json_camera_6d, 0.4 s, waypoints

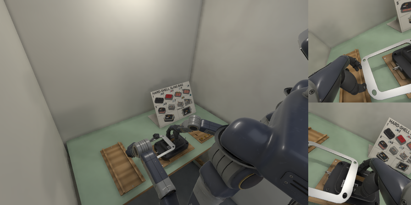R 112 240 979, -20 88 42, -44 -46 77, 46, tips 15 16 125, 24 77 126, 6 78 126, -10 41 66, -21 39 59. L -87 306 859, 13 77 62, 67 39 -63, 46, tips 14 -17 125, 24 -77 125, 7 -78 125, -10 -40 66, -21 -39 60. Base. Camera 1623, 3 -85 -53
{"right": {"position": [0.112, 0.240, 0.979], "rotation": [-0.874, 0.037, -0.484, -0.444, -0.465, 0.766], "gripper": 0.046, "thumb": [0.015, 0.016, 0.125], "index": [0.024, 0.077, 0.126], "middle": [0.006, 0.078, 0.126], "ring": [-0.010, 0.041, 0.066], "little": [-0.021, 0.039, 0.059]}, "left": {"position": [-0.087, 0.306, 0.859], "rotation": [0.730, -0.499, 0.468, 0.671, 0.390, -0.631], "gripper": 0.046, "thumb": [0.014, -0.017, 0.125], "index": [0.024, -0.077, 0.125], "middle": [0.007, -0.078, 0.125], "ring": [-0.010, -0.040, 0.066], "little": [-0.021, -0.039, 0.060]}, "base": [0.000, 0.000, 0.000]}

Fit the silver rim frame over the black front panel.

{"right": {"position": [0.176, 0.216, 1.020], "rotation": [-0.870, 0.034, -0.493, -0.451, -0.464, 0.763], "gripper": 0.047, "thumb": [0.022, 0.015, 0.124], "index": [0.026, 0.076, 0.126], "middle": [0.006, 0.078, 0.126], "ring": [-0.010, 0.041, 0.065], "little": [-0.021, 0.039, 0.059]}, "left": {"position": [-0.012, 0.278, 0.908], "rotation": [0.733, -0.505, 0.455, 0.665, 0.392, -0.636], "gripper": 0.047, "thumb": [0.022, -0.015, 0.125], "index": [0.026, -0.078, 0.125], "middle": [0.006, -0.078, 0.125], "ring": [-0.010, -0.040, 0.066], "little": [-0.021, -0.039, 0.060]}, "base": [0.000, 0.000, 0.000]}
